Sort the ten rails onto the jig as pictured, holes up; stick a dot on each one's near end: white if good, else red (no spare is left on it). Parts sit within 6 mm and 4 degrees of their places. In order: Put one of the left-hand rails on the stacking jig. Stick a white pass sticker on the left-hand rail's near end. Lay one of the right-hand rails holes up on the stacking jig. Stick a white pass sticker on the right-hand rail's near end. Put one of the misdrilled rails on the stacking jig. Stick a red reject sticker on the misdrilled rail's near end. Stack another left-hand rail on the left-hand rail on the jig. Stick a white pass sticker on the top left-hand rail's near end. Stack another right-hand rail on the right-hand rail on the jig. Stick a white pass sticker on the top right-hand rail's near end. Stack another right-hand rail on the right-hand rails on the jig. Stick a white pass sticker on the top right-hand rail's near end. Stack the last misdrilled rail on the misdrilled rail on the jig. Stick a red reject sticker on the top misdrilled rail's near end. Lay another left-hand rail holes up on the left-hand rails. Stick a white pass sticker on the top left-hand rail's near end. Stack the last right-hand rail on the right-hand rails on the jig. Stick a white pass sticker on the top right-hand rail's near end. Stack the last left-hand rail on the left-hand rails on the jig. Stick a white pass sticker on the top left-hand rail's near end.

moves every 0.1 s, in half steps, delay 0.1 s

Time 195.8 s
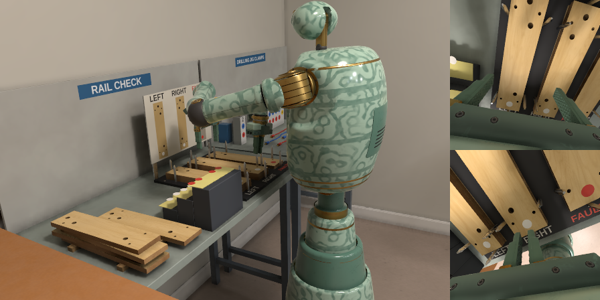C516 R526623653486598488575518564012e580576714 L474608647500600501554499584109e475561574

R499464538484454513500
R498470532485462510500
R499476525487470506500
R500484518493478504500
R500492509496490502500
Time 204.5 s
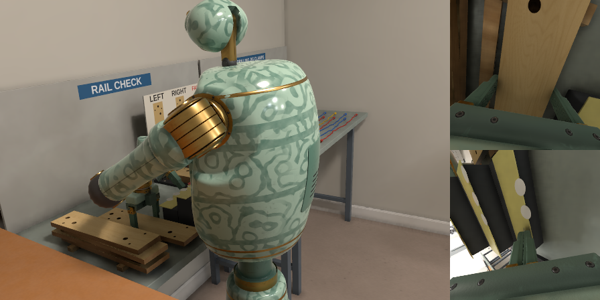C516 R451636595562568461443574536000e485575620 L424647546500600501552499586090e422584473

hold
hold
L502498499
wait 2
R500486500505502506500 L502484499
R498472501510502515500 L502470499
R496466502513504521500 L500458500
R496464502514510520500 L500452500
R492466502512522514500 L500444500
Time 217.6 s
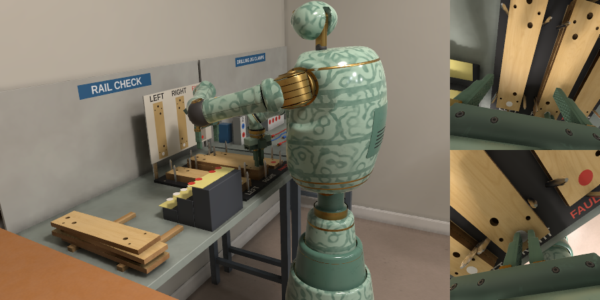C516 R527638651503600501586497550012e571580706 L474608647500600501555499584109e475561573

R496448500490490516500 L500498500
R496434502488486520500
R496436513486476521500
R495446525483464520500
R497456533484456517500
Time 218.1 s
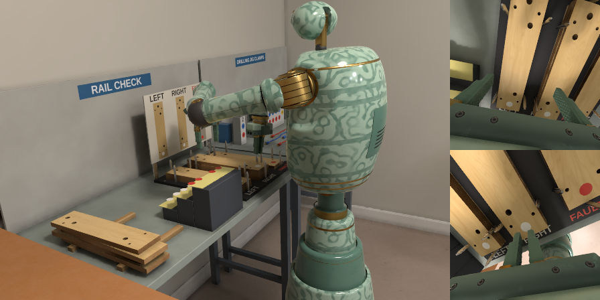C516 R526623652487599489576517563012e578575713 L474608647500600501555499584109e475561573

R497462538483454515500e559498524
R497466535484458513500e549498518
R499472530487464509500e537494515
R500478522489472505500e522494509
R499484516493480504500
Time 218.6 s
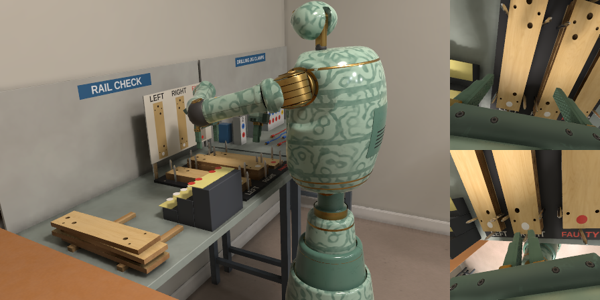C516 R525614661484594469545535582012e592574719 L474608647500600501555499584109e475561573

R500492509496490502500
hold
hold
hold
B501504501
B503511503
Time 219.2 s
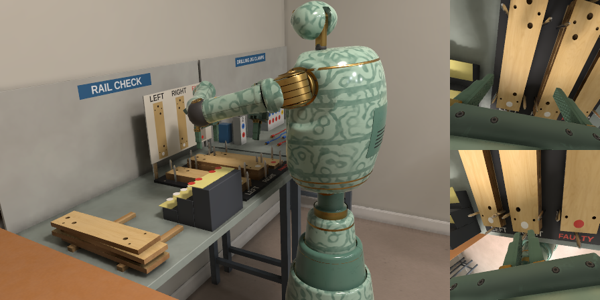C516 R525612663485593465539538584012e594573720 L474608647500600501555499584109e475560574

B505520506
B506528509
B508535511
B510542512
B511548514
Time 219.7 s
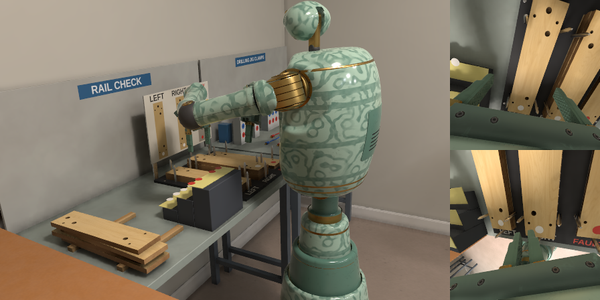C516 R515612653486593465537538585012e582573711 L464608635500600501552499585109e466560562

B512553516
B513558517
B514562518
B515565519
B515567520
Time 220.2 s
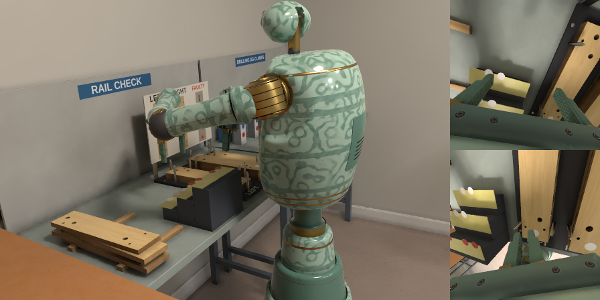C516 R490612626488593464532538587012e553573689 L440608606500600501547499588109e447560533

B515568521
B515568521
B515567520
B514565519
B514561518
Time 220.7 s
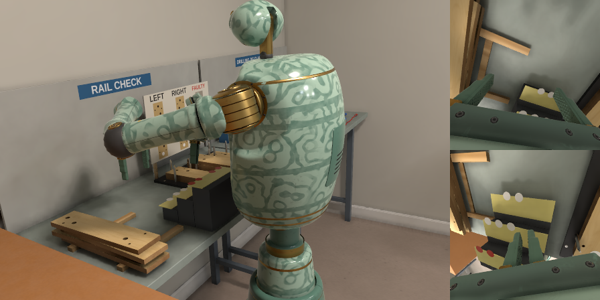C516 R461612591491593463525538589012e519573658 L413608566500600501540499592109e426560494

B513558517
B512553516
B511548515
B510541513
B508534510
